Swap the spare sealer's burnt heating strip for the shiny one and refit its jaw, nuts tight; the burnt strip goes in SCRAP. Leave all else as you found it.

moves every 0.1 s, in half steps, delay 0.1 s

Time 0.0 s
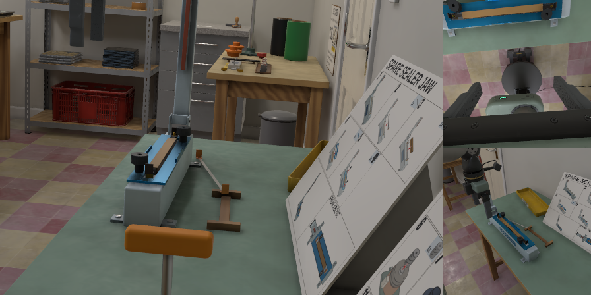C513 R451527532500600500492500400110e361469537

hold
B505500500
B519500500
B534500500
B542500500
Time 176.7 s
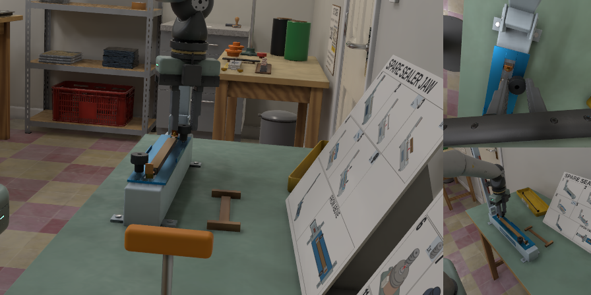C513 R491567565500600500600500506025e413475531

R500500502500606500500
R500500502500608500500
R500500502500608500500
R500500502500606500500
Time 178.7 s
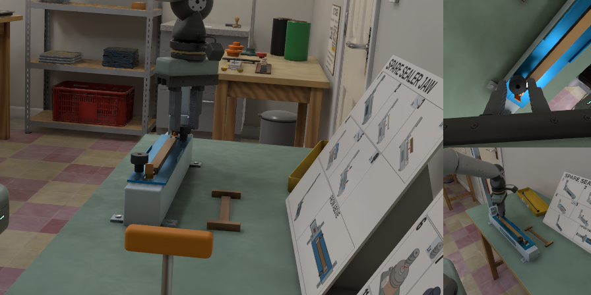C513 R491567565500600500422500437031e411474539

R500500500500442500500
R500500500500408500500
R500500500500396500500e505500483
R500500498500396500500
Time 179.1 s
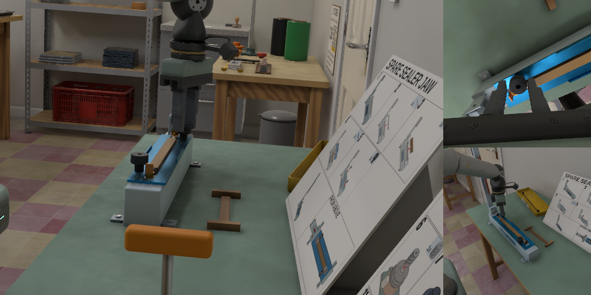C513 R491567565500600500471500404031e411474537

R500500498500396500500
R500500502500394500500
R500500500500394500500
R500500500500394500500
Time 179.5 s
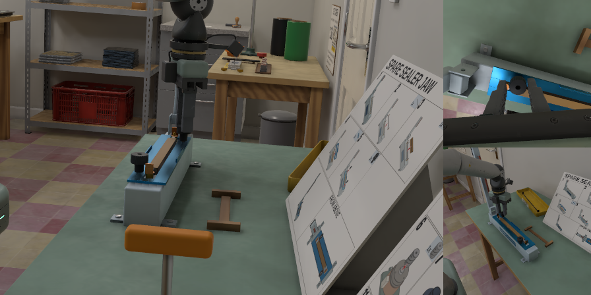C513 R491567565500600500539500408031e412475535

R500500500500394500500
R500500500500396500500
R500500500500396500500
R500500500500394500500
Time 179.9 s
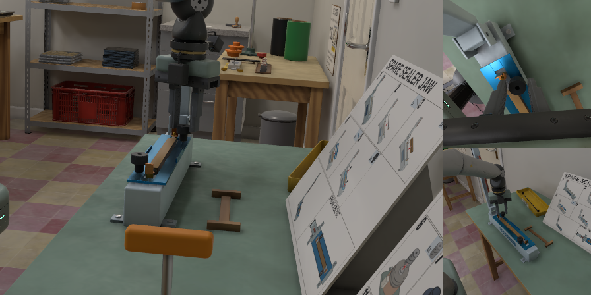C513 R491567565500600500596500473031e413475532

R500500500500394500500
R500500500500396500500
R500500500500396500500
R500500500502394500500
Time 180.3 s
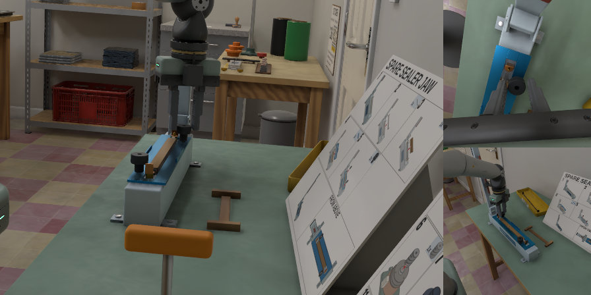C513 R491567565500600500586501550031e414476529

R500500500502394500500e508506476
R500500500500412498469
R500500500500452498500
hold
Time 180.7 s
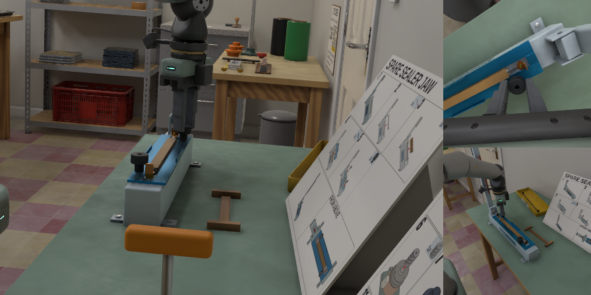C513 R490567565500600500543500590026e415476526

hold
R500500502500518500500
R500500502500558500500
R500500502500592500500
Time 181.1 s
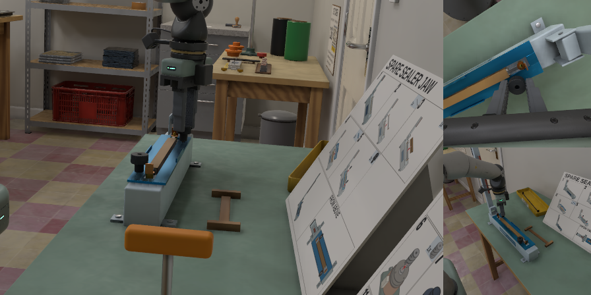C513 R491567565500600500558500581026e415476527

R500500502500604500500
R500500502500606500500
R500500502500606500500
R500500502500606500500
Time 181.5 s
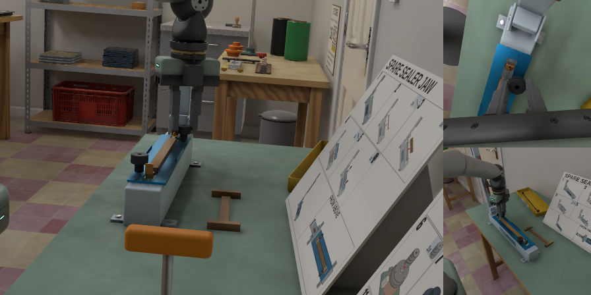C513 R491567565500600500599500516026e414475531

R500500502500608500500
R500500502500606500500
R500500502500606500500
R500500502500606500500
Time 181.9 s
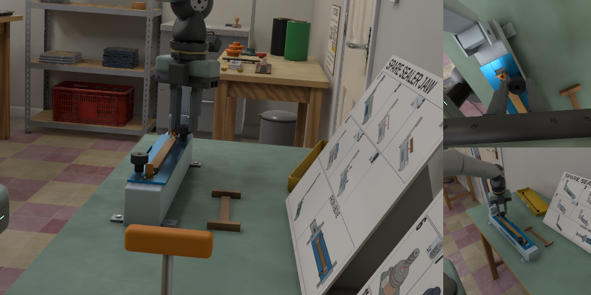C513 R491567565500600500586500449026e413475533

R500500502500606500500
R500500502500608500500
R500500502500606500500
R500500502500606500500
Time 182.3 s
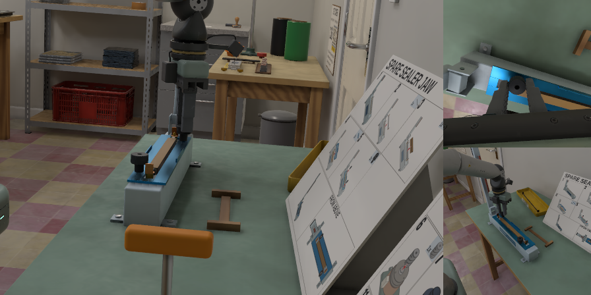C513 R491567565500600500513500401026e412475536

R500500502500606500500
R500500502500606500500
R500500502500606500500
R500500502500590500500
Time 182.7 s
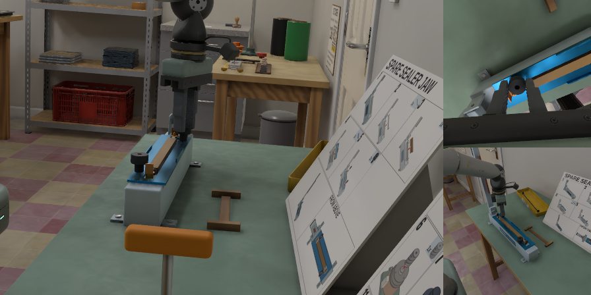C513 R491567565500600500438500422026e411474539

R500500502500548500500
R500500502500514500500
hold
hold
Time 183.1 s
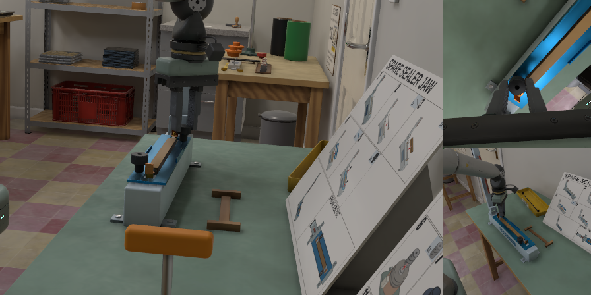C513 R491567565500600500422500437026e411474539

R500500502500500500510
R500500502500500500505
hold
hold
R500500500500484500500
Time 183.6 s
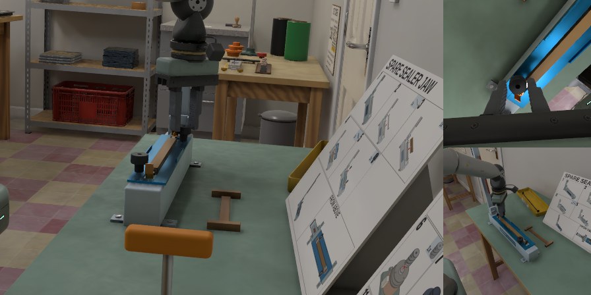C513 R491567565500600500422500437031e411474539

R500500500500442500500
R500500500500408500500
R500500500500398500500e503500483
R500500500500396500500
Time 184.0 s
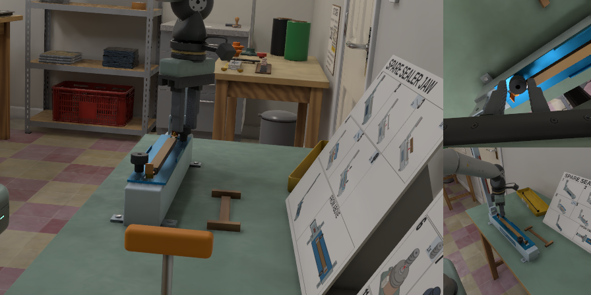C513 R491567565500600500461500408031e411474537

R500500498500394500500
R500500500500394500500
R500500500500396500500
R500500500500396500500
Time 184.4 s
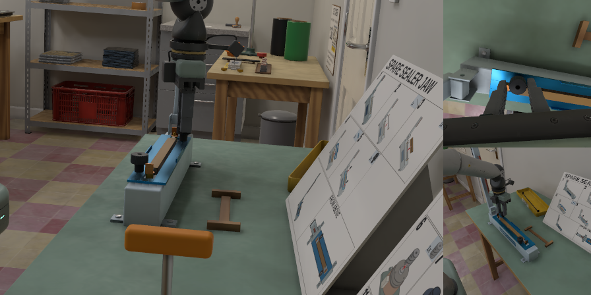C513 R491567565500600500539500408031e412475535

R500500500500394500500
R500500500500394500500
R500500500500394500500
R500500500500396500500
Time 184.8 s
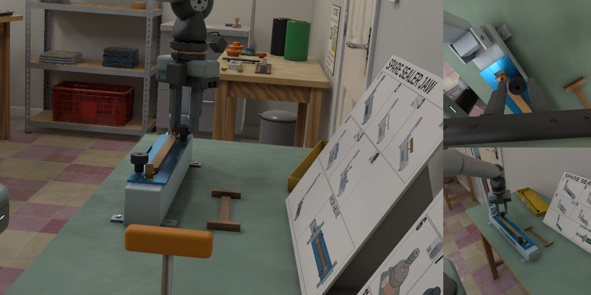C513 R491567565500600500589500455031e413475533

R500500500500396500500
R500498500500394500500
R500500500500394500500
R500500500500394500500
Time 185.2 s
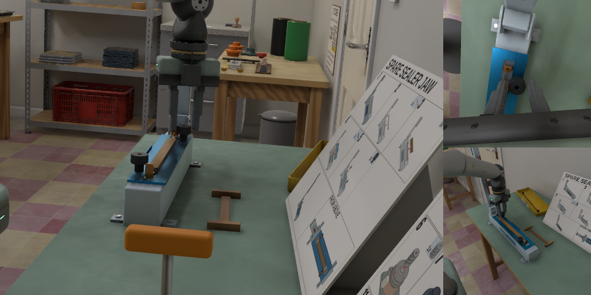C513 R491567565500600500591500542031e414476529

R500500500502394500500e508506476
R500500500502412500469
R500500500500454500500
hold
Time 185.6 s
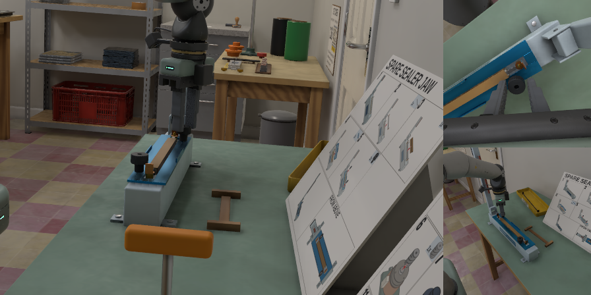C513 R491567565500600500547500588026e415476526

R500500502500498500500
R500500502500516500500
R500500502500558500500
R500500502500594500500
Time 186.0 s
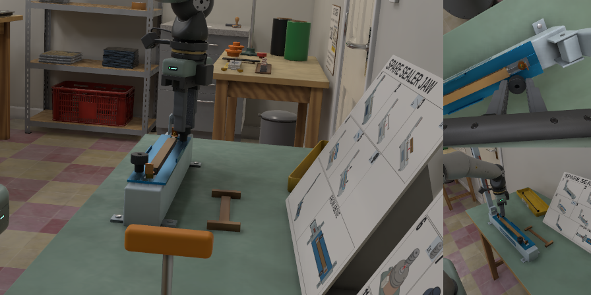C513 R491567565500600500550500586026e415476527

R500500502500606500500
R500500502500606500500
R500500502500606500500
R500500502500606500500
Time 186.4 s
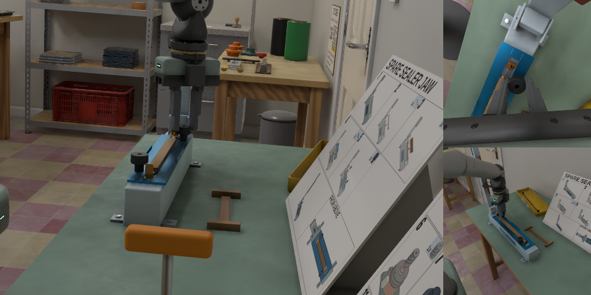C513 R491567565500600500594500535026e414475530

R500500502500608500500
R500500502500608500500
R500500502500606500500
R500500502500606500500
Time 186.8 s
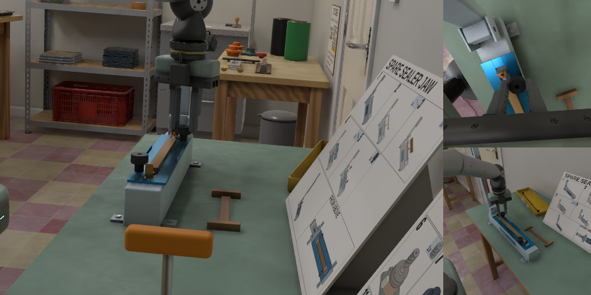C513 R491567565500600500590500457026e412475533

R500500502500608500500
R500500502500608500500
R500500502500606500500
R500500502500606500500
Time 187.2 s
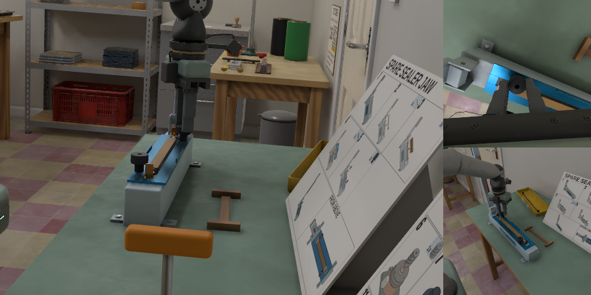C513 R491567565500600500522500403026e411474536

R500500502500606500500
R500500502500606500500
R500500502500606500500
R500500502500588500500
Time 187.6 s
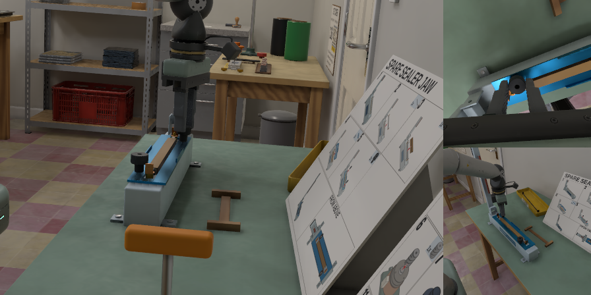C513 R491567565500600500454500411026e411474538

R500500502500548500500
hold
hold
R500500502500500500510
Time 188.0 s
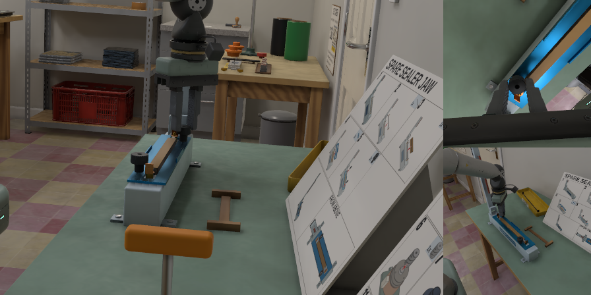C513 R491567565500600500422500437026e411474539

R500500502500500500505
hold
hold
R500500500500496500500
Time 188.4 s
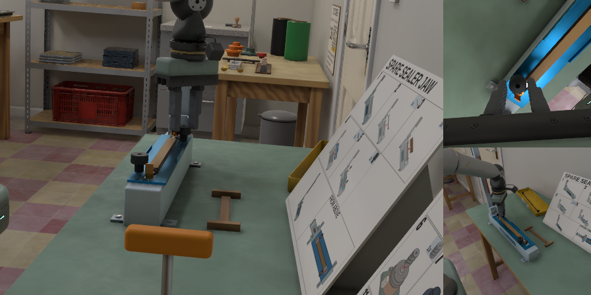C513 R491567565500600500422500437031e411474539

R500500500500464500500
R500500500500422500500
R500500498500400500500
R500500500500394500500
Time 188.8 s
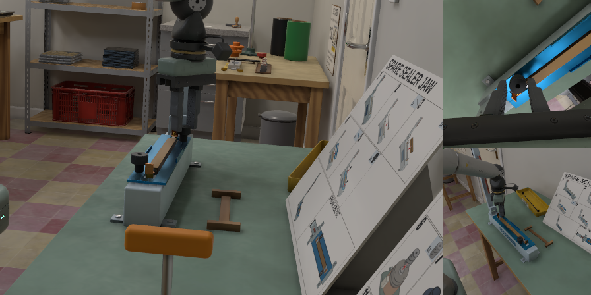C513 R491567565500600500452500412031e411474538

R500500500500394500500e507502482
R500500500500396500500
R500500498500396500500
R500500500500394500500
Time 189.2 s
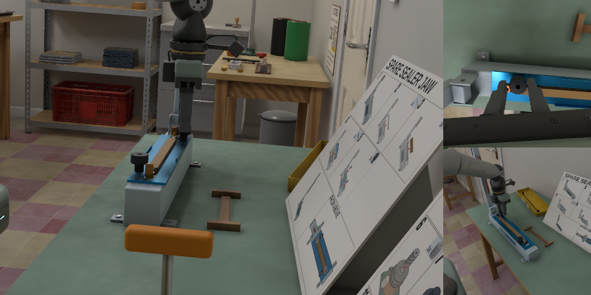C513 R491567565500600500529500404031e412475535

R500500500500394500500
R500500500500394500500
R500500500500396500500
R500500500500396500500
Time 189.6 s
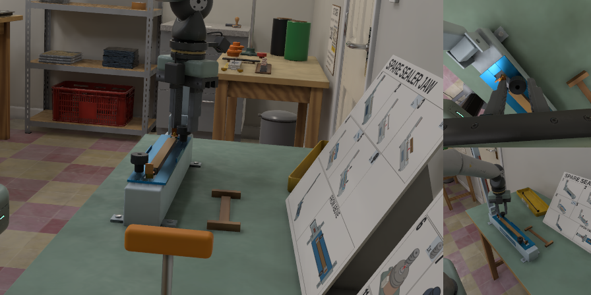C513 R491567565500600500589500455031e413475533

R500500500500394500500
R500500500500394500500
R500500500500396500500
R500500500500396500500
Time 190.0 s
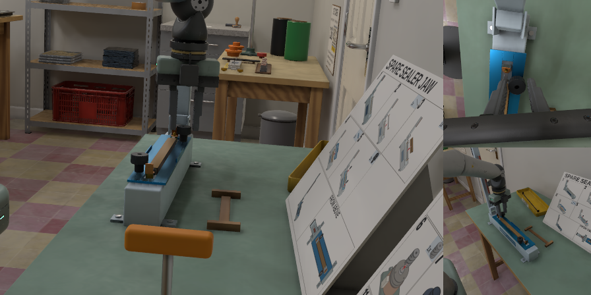C513 R491567565500600500595500533031e414476530

R500500500500394500500
R500500500500398500469
R500500500500430498500
hold
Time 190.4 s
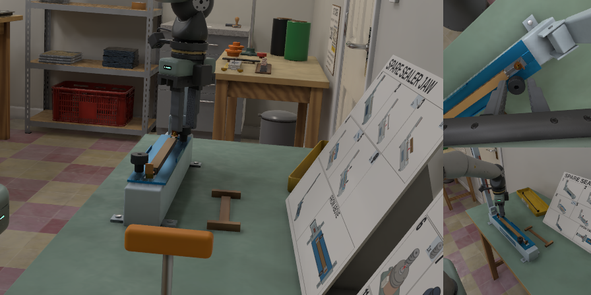C513 R491567565500600500547500588031e415476527

R500500500500496500500
hold
hold
R502500502502504500500
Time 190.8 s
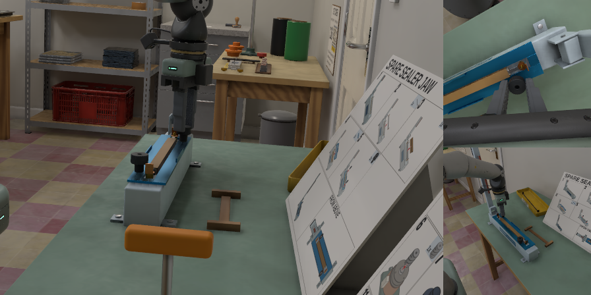C513 R490567565500600500541500591026e415476527

R502500502502536500500
R502500502500578500500
R502500502500600500500
R500500502500606500500
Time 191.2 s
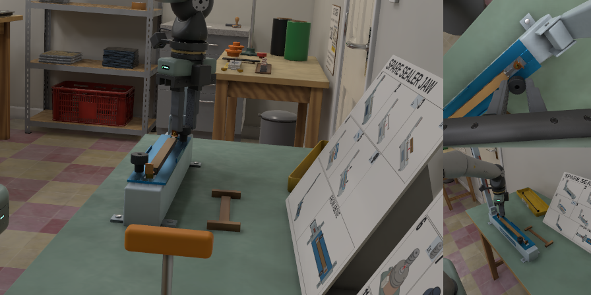C513 R490567565500600500579500562026e414476529

R500500502500608500500
R500500502500608500500
R500500502500606500500
R500500502500606500500
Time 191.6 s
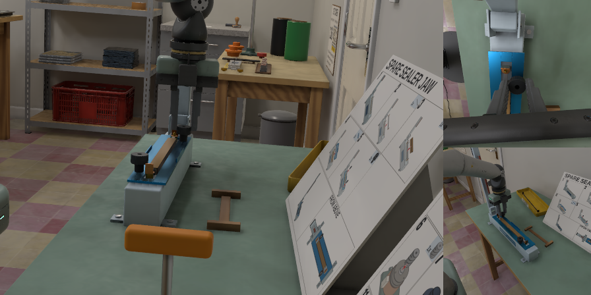C513 R491567565500600500599500486026e413475532

R500500502500606500500
R500500502500606500500
R500500502500606500500
R500500502500606500500
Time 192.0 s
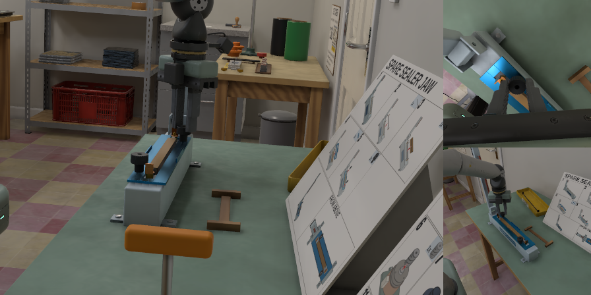C513 R491567565500600500558500419026e412475535

R500500502500604500500
R498500502500604500500
R498500502500606500500
R498500502500606500500
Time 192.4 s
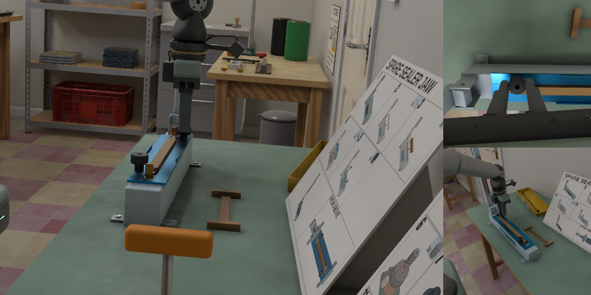C513 R491567565500600500482500402026e411474538

R498500502500606500500
R498500502500602500500
R498500502500568500500
R499500504500528500500
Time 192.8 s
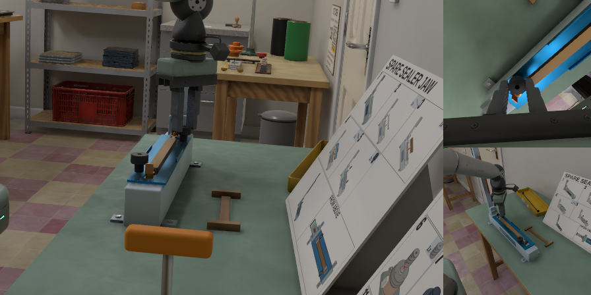C513 R491567565500600500424500435026e410474539

hold
hold
R500500500500500500500
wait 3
R500500500500500500510
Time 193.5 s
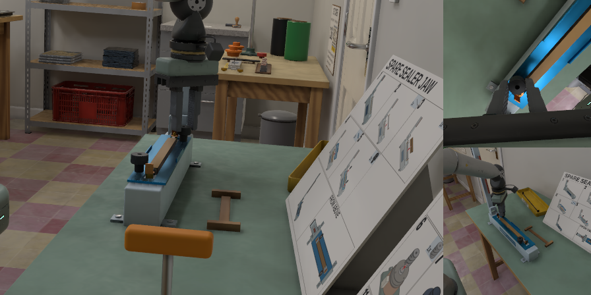C513 R491567565500600500422500438026e410474539

R500500500500500500506
hold
hold
hold
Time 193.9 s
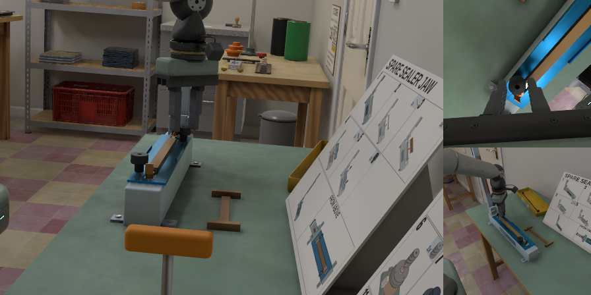C513 R491567565500600500422500438032e410474539

R500500502500470502500
R498500502500428502500
R500500502502402500500
R500498500502396500500
